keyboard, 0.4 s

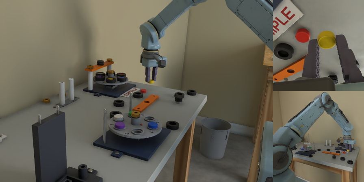R 66 316 1093, 0 100 1, 78 0 62, 23. Base. Camera 367, 2 32 95, 100 -5 0

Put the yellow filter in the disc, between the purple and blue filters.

> a11 r31 s101 q11 x5
